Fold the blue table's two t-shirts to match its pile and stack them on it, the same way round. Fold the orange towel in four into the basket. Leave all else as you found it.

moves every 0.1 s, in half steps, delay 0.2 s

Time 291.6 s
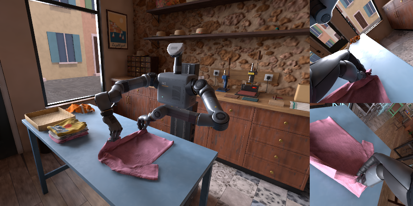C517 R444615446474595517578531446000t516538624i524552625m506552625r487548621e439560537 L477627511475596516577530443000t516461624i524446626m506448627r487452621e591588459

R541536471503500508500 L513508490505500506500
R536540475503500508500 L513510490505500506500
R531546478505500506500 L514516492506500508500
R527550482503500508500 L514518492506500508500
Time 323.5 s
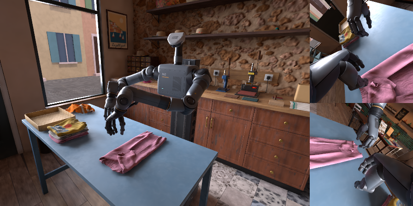C517 R429602496500600499501499400033t517522624i526572625m506572625r485572621e426562610 L447601450513599489585483449034t517479623i526428625m506428625r485429621e543566466

hold
hold
hold
hold
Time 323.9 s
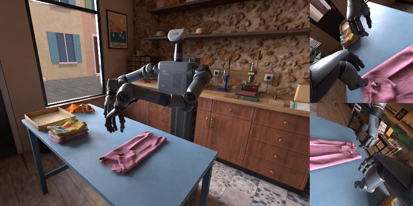C517 R429601496500600499501499400033t517522624i526572624m506572625r485572621e427560610 L447600450513599489585483449034t517479623i526428625m506428625r485429621e543564466

R500498487500502500500t500498500i500501500m500501500r500502500 L510498490501494502500t500501500i500498500m500498500r500498500
R500498470t500494500i501506500m500506500r499506500 L520500474500488503500t500506500i501494500m500494500r499494500
R498500451500504500500 L530502457501480504500
R498502438500506500500m500504500 L535502447502474506500
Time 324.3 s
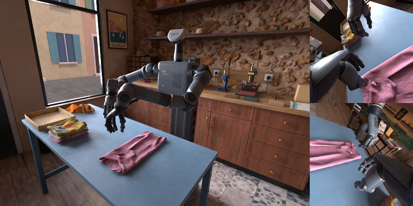C517 R428601492500600499499499400040t517519624i526575625m506575625r485575621e426561607 L449600447512599489588484455040t517481623i526425625m506425625r485425621e545565465

R498502433500506500500 L537506446502472506500
R497504434498506501500 L532506450502472506500
R498506436498506501500 L529506452502472506500
R499508437500506500500 L526508455501472507500
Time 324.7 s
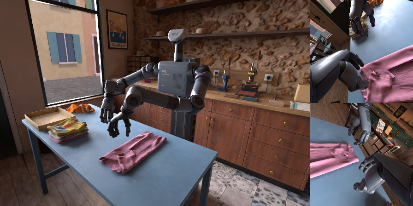C517 R428602477500600499495499400045t517516624i526578625m506578625r485578621e426565592 L457601435509599494596490475045t517484623i526422625m506422625r485423621e554568463

R498510436500508500500 L521510458501472507500
R501512436498508501500 L518512461502472506500
R501514436498506501500 L513514465502472506500
R502516438500506500500 L510514467502472506500
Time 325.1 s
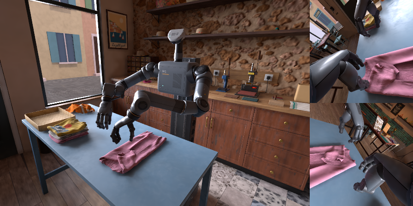C517 R427604465500600500490500400045t517516624i526578625m506578625r485578621e428567578 L460603427505600496600494493045t517484623i526422625m506422625r485423621e560571463

R505518438500508500500 L504514472501472507500
R505520438498508501500 L500516474501472507500
R506528442498506501500 L496520478501472504500
R507534447498506501500 L491522482501470504500
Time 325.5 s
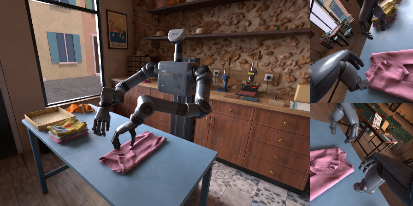C517 R428608451500600500485500401045t517516624i526578625m506578625r485578621e433568564 L461606420501600499599500515045t517484623i526422625m506422625r485423621e563574465

R505542451497506500500 L486532485500470503500
R506546455498504501500 L486546485498472501500
R507550459500504500500 L485558487500472500500
R506550462500506500500 L485562487500472500500
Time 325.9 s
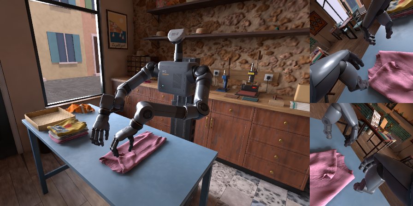C517 R430618438500600500481500402045t517516624i526578625m506578625r485578621e440569553 L458615416499600499592501539045t517484623i526422625m506422625r485423621e560577468

R505544471 L484554489498478501500
R504530479498502501500 L486540495498484501500
R503514490 L492518499
hold
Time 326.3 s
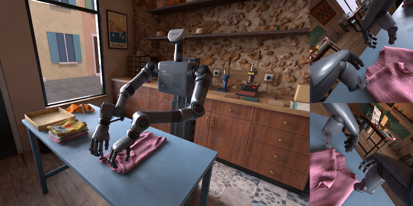C517 R430626433500600500479500402045t517516624i526578625m506578625r485578621e446569545 L455625414499600499586501552045t517484623i526422625m506422625r485423621e555579472

L501498502500500500500
L501500502
R500504500 L500504500
R500522500 L501520502
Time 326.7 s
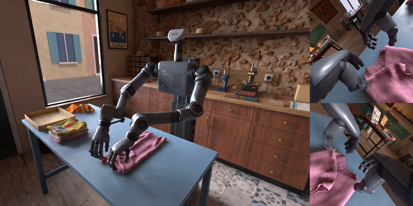C517 R431627432499600500478499402045t517516624i526578625m506578625r485578621e447569545 L455626414499600499585501553045t517484623i526422625m506422625r485423621e555579472

R498540501 L504536502
R498548501 L506544501
R500544500 L504542502
R500528500 L504526502
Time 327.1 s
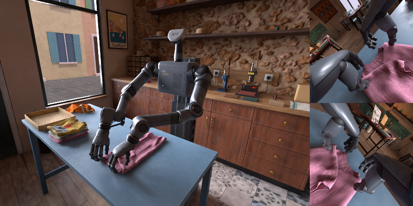C517 R430634432500600500478500402045t517516624i526578625m506578625r485578621e449570544 L456632414499600499585501552045t517484623i526422625m506422625r485423621e554581473

hold
R498508501
Lt500501501
hold
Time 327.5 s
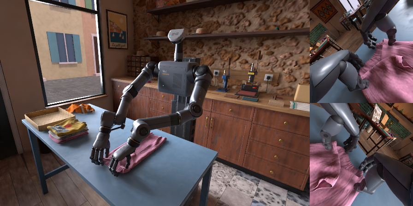C517 R430636432500600499479499402045t517516624i526578625m506578625r485578621e451571542 L456635415499600499585502552044t517483623i526422625m506422625r485423621e554581474

Rt500504500i500498500m500497500r500498500 Lt500498501i500503500m500503500r500503500
R500508503t500506500i500495500m500495500r500495500 L503510500t500495500i500505500m500505500r500505500
R499508506m500495500 L504510502i499505500m500505500r500505500
Rt501505500i500495500m500495500r500496500 L506510501t500495500i499506500m500505500r500506500
R498508504t501505500i500496500m500495500r500496500 L506510501t501495500i499506500m500505500r501506500
